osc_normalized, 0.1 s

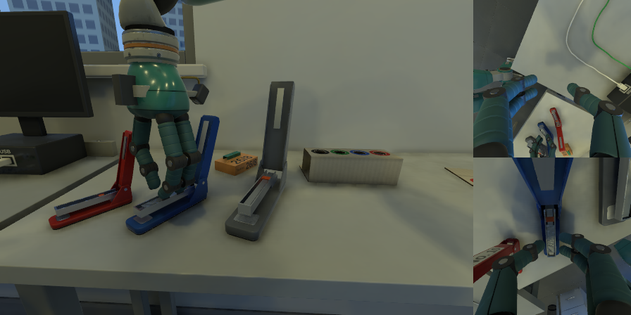R 461 4 52, -4 3 -100, -77 -64 1, 22, tips 0 -20 146, 12 19 147, -12 19 146. L 422 339 173, 1 0 -100, 98 17 1, 47, tips 0 33 145, 12 -31 147, -12 -31 146. Base. Head -15 18. Camera 182 -24 171, 92 -25 -31, -26 -97 0

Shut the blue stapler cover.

[0.020, -0.019, 0.069, -0.013, 0.004, -0.014, 0.78, 0.000, 0.038, 0.003, 0.000, -0.038, 0.002, 0.000, -0.031, 0.000, 0.000, 0.000, 0.000, 0.000, 0.000, 0.000, 0.25, 0.000, 0.000, 0.000, 0.000, 0.000, 0.000, 0.000, 0.000, 0.000, 0.000, 0.000, 0.000, 0.000, 0.000]
